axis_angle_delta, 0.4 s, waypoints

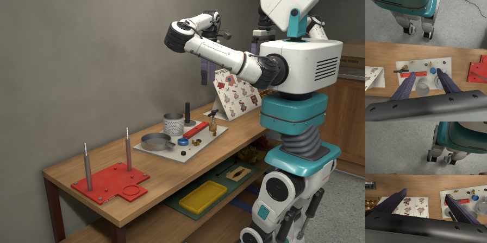R 350 -200 351, 0 0 -100, 0 100 0, 128. L 360 181 322, 0 0 -100, -34 94 0, 72. Base. Camera -570 1174 645, 69 -63 -36, -67 -74 0

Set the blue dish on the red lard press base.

right position: 0.0 0.0 0.0
left position: 4.3 4.1 -12.8; rotation: -0.01 0.01 1.00 20.1
base: 0.0 0.0 0.0
